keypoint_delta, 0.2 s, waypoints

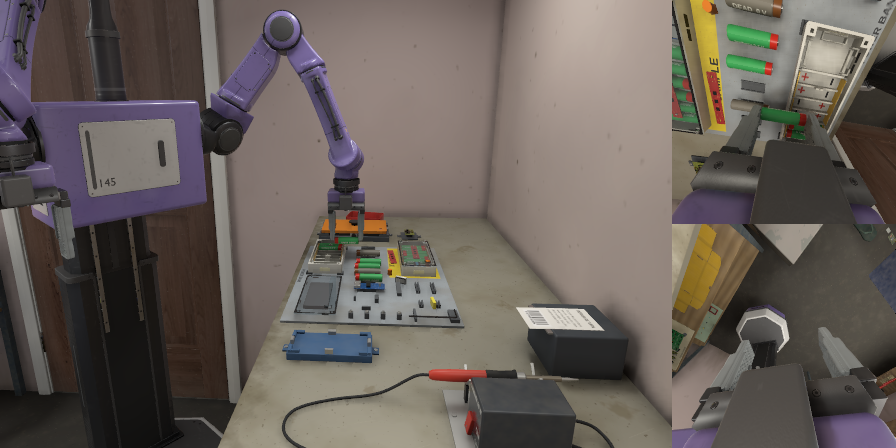R -418 210 588, 0 100 0, -70 0 -72, 94. L 27 365 1191, 1 100 0, -100 1 8, 64. Base. Camera 439, 0 27 96, 100 1 0

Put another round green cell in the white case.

R500500500 L462505516504499499492500500 B500500500
